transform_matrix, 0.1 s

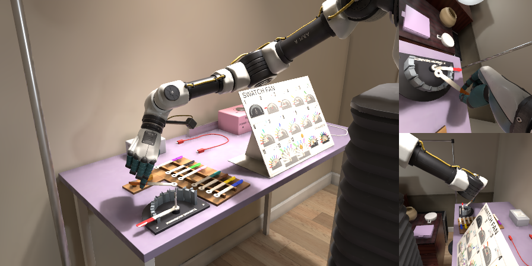R 432 -551 85, 23 -19 -96, 71 70 3, 1, tips 15 35 124, 16 59 125, 7 44 71, -10 41 63, -22 40 57. Base. Camera 888 105 508, -68 -65 -34, -69 72 -1
matrix: -0.665 0.712 0.225 0.432 0.686 0.701 -0.192 -0.551 -0.295 0.027 -0.955 0.085; gripper: 0.001; thumb: 0.015 0.035 0.124; index: 0.016 0.059 0.125; middle: 0.007 0.044 0.071; ring: -0.010 0.041 0.063; little: -0.022 0.040 0.057
base: 0.000 0.000 0.000

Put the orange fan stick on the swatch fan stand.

matrix: -0.819 0.506 0.270 0.455 0.494 0.862 -0.118 -0.539 -0.292 0.037 -0.956 0.088; gripper: 0.000; thumb: 0.015 0.038 0.123; index: 0.016 0.057 0.125; little: -0.021 0.040 0.057
